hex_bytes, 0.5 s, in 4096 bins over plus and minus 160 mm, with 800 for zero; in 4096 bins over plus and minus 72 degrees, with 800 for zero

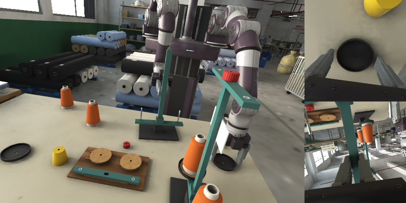R 74 259 666, 5 26 -97, 100 0 5, 20. L 327 434 492, 0 100 0, 100 0 -7, 94. Base. Camera 460, 4 42 91, 99 -10 0

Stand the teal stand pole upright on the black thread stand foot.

8537FC818800800800FF68017FF87C800800800000800800800
